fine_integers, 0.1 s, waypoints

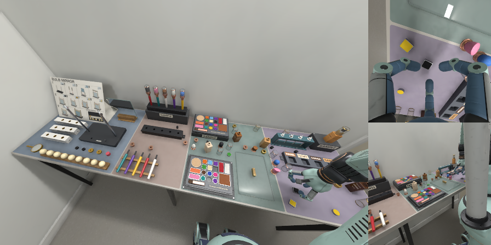R 309 -295 57, 0 1 -100, 97 -23 0, 41, tips 0 -28 133, 25 14 132, -25 14 133. Base. Camera 49 224 713, 65 12 -75, 18 -98 0
30916,-29521,5661,-24604,-19381,-73,4092,0,-2849,13254,2461,1421,13225,-2482,1394,13258,0,0,0

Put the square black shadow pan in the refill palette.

30824,-31339,3749,-24632,-19440,-24,4016,0,-2777,13253,2431,1385,13224,-2509,1400,13270,-8,-9,-1
